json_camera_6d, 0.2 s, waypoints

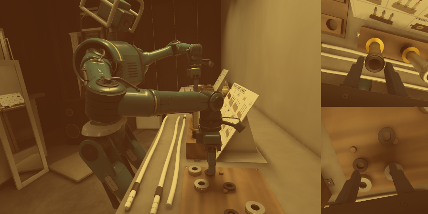R 163 183 601, 7 97 24, -15 24 -96, 54. L 191 -89 1003, 7 97 23, -16 24 -96, 39. Base. Camera 388, -7 -97 -23
{"right": {"position": [0.163, 0.183, 0.601], "rotation": [0.985, -0.034, -0.167, -0.154, 0.244, -0.957], "gripper": 0.054}, "left": {"position": [0.191, -0.089, 1.003], "rotation": [0.985, -0.027, -0.173, -0.162, 0.237, -0.958], "gripper": 0.039}, "base": [0.000, 0.000, 0.000]}

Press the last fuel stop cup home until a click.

{"right": {"position": [0.163, 0.183, 0.601], "rotation": [0.985, -0.034, -0.167, -0.154, 0.244, -0.957], "gripper": 0.054}, "left": {"position": [0.189, -0.091, 1.002], "rotation": [0.985, -0.027, -0.173, -0.162, 0.238, -0.958], "gripper": 0.039}, "base": [0.000, 0.000, 0.000]}
